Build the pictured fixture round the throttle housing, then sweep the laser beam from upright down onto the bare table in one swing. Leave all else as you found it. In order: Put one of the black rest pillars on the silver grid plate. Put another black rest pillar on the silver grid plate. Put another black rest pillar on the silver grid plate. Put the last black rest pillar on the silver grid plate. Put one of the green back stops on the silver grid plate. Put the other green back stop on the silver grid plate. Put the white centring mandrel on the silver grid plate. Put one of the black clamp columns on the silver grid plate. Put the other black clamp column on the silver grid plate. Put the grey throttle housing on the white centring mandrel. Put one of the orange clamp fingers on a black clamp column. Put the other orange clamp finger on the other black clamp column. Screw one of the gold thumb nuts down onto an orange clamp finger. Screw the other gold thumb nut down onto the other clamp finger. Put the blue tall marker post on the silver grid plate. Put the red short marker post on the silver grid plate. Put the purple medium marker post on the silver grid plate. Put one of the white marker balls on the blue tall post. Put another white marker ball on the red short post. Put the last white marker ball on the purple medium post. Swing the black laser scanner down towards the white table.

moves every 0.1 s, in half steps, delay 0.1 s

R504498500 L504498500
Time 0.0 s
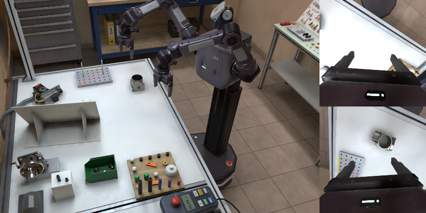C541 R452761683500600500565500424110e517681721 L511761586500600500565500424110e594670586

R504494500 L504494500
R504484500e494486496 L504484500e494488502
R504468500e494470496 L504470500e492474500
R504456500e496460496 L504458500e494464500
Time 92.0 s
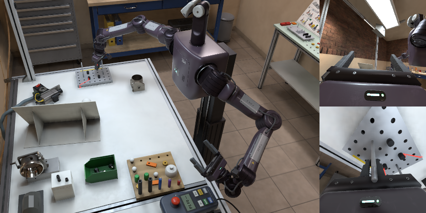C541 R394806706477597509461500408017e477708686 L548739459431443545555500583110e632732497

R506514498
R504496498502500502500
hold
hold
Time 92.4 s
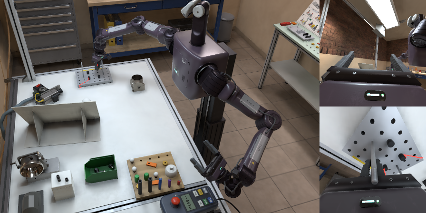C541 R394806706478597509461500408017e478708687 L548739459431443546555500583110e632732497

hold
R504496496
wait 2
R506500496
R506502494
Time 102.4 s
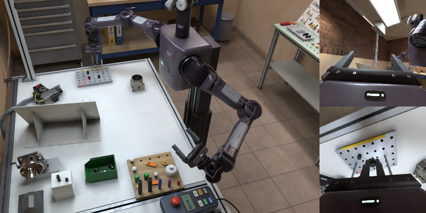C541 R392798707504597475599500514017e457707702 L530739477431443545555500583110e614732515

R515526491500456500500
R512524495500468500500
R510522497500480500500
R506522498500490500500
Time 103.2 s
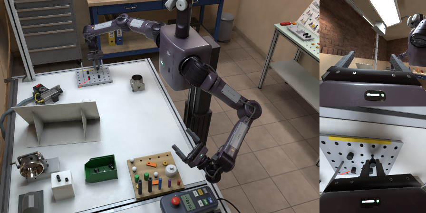C541 R395808705512597477589500546017e451711696 L530739477431443545555500583110e614732515

hold
hold
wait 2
R502498500
R500500502
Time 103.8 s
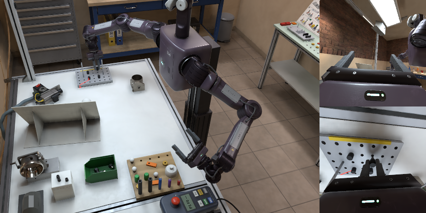C541 R395808706512597477589500546017e451711695 L530739477431443545555500583110e614732515

R500504502
R502508500
R504508500
R502508500
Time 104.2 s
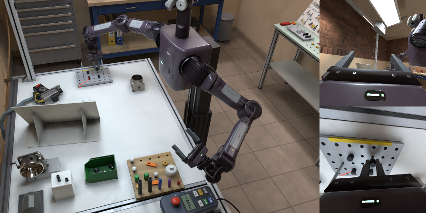C541 R395809706512597477589500546017e450712694 L530739477431443545555500583110e614732515

R502508500
R502510500
R502510500
R502508498
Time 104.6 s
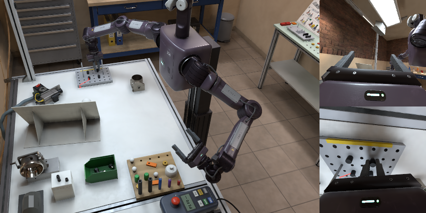C541 R395812706512597477589500546017e449714692 L530739477431443545555500583110e614732515

R502508498
R502508500
R502506500
R502498500
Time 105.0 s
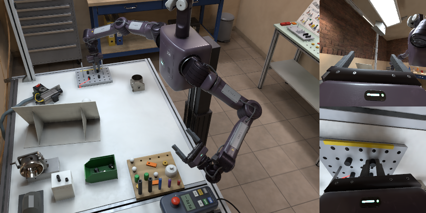C541 R395813706512597477589500546017e448715691 L530739477431443545555500583110e614732515

hold
hold
hold
hold
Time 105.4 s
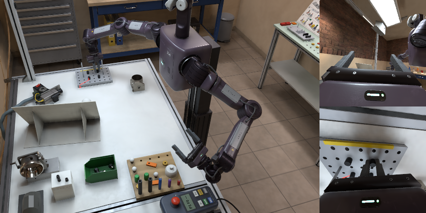C541 R395813706512597477589500546017e449715692 L530739477431443545555500583110e614732515

hold
R502498500500500500511
hold
hold
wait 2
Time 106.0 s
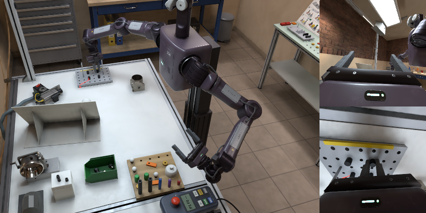C541 R395813706512597477589500546023e448715691 L530739477431443545555500583110e614732515

hold
hold
hold
R504480500
R504458498
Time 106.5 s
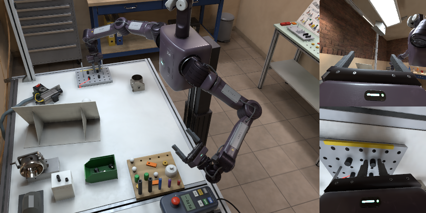C541 R395812706512597477589500546028e449714692 L530739477431443545555500583110e614732515

R503434490500498506500
R501412480499494514500
R502392470501492520500
R503388458500490524500
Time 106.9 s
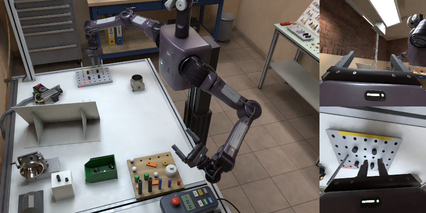C541 R394794702504597478587508549028e462704706 L530739477431443546555500583110e614732515

R506402438500484526500
R509424418500476524500
R520456397501470514500
R529484382502466506500
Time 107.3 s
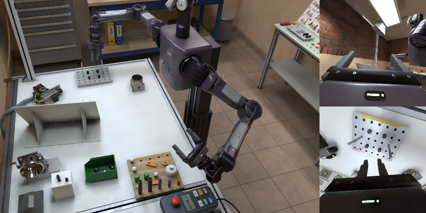C541 R396778689491597478577521561028e473701714 L530739477431443545555500583110e614733515

R538498378504464502500
R542498380504464500500
R547498385504464500500
R553500387506462502500
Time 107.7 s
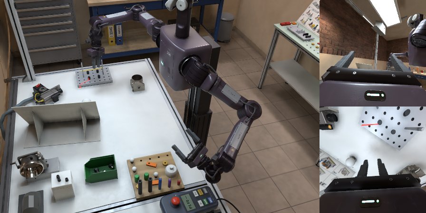C541 R404777662495598480557520580028e472701713 L530739476431443545555500583110e614733515

R559500389506462504500
R561498392504462504500e461494476 Le500500498
R560498400504464504500
R556498409504466504500
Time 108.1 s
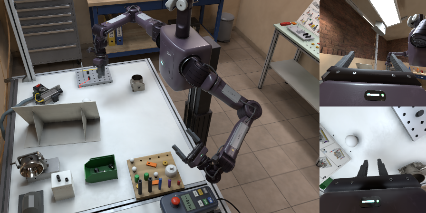C541 R418777635497599483528517594028e462701706 L530739476431443545555500583110e614732515

R544502433502474502500
R527500458502484502500
R513498481
R506498496
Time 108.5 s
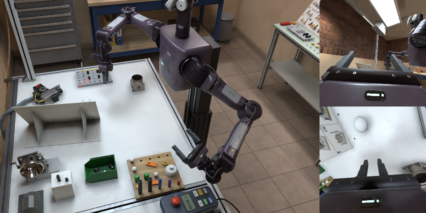C541 R425777624497599485515515598028e456701701 L530739476431443545555500583110e614732515

hold
hold
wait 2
R500500504
R500502504
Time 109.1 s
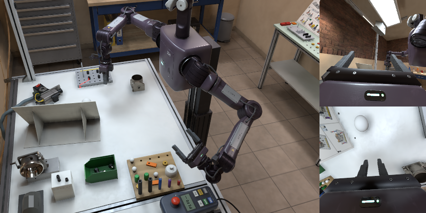C541 R425777624497599485515516598028e456701701 L530739476431443545555500583110e614732515

hold
hold
hold
B500503501
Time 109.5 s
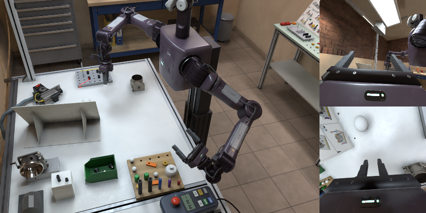C541 R425777625497599485515516598028e456701702 L530739476431443545555500583110e614732515

B498512504
R502498500 B496525507
B494537511
B493545514
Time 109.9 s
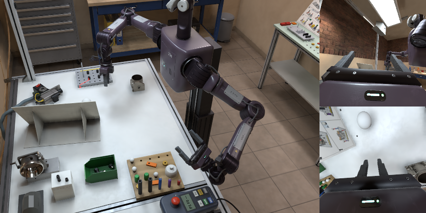C541 R427778618498599484514516598028e458701696 L535738472431444545554500584110e618732511

B492551516
R502498498500498500500 B492554517
B492553517
B493547515
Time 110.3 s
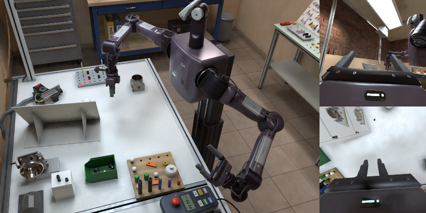C541 R441777588499599484507516599028e467701667 L557739447428443540549500587110e638732492

B494539512
B495529509
B497517505
hold
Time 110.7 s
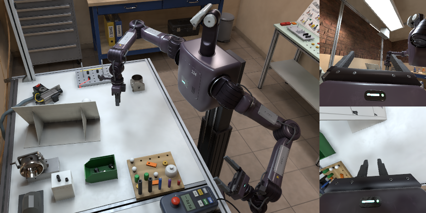C541 R450777573499599485504515599028e473701654 L569739436427443538547500588110e649732484

hold
hold
hold
hold
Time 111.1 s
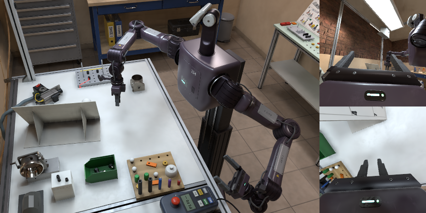C541 R448778575500599484505516599028e473701654 L568739438427443539547500588110e648732484

R506496496
hold
hold
hold
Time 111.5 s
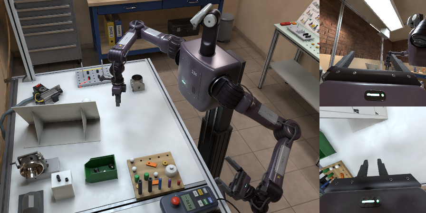C541 R449777574499599484504516599028e473701654 L569739437427443538547500588110e648732483

hold
R509494483500492502511
R521492457500484506500
R535498424504474506500e452484435
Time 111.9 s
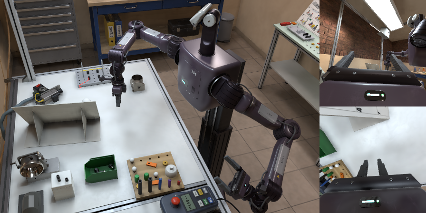C541 R451776570498599484498516599028e470701651 L569739437427443538547500588110e648732483

R546506399508466506500e434462398
R549514387509460511500e434452366
R553522385511458511500e445454346
R553526383509458511500e464462335
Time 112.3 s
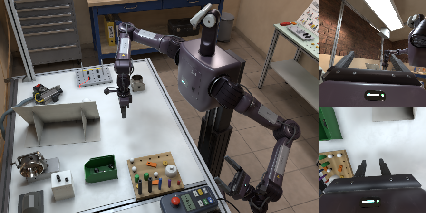C541 R461780546496599490469508595039e457692623 L568739437427443538547500588110e648732483

R553528383505458512500e482486345
R553526383501458512500e497504356
R555526383497458510500e510514366
R556528381496456508500e522514377
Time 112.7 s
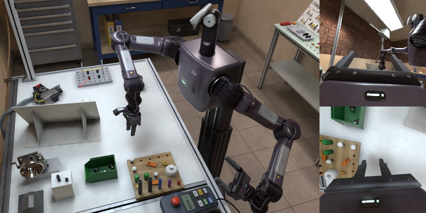C541 R473786519490599491441501580039e456691590 L569739437427443538547500588110e648732484

R554528379494456508500e531522384
R554528379492458507500e537532396
R554526381490458507500
R551524389492460505500
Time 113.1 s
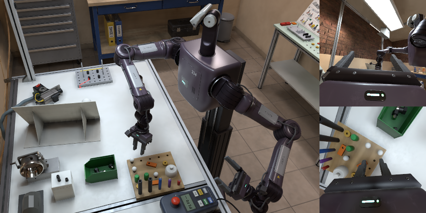C541 R485793492489598483418500557039e464696567 L569739437427443538547500588110e648733484

R546522401492464505500
R532520430492474503500
R519518459494484502500
R507520484
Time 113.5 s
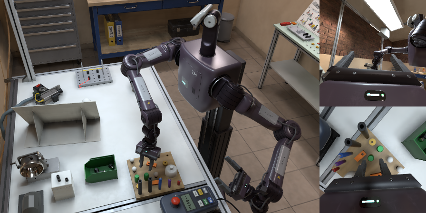C541 R492798476490597477408500539039e472700555 L569739437427443538547500588110e648733484

R502520498498498500500
R500512502
hold
hold
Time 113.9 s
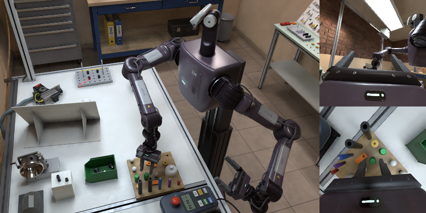C541 R492801475490597476408500538039e473702554 L569739437427443538547500588110e648733484

hold
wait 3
R502520502
R502542500
R502548502
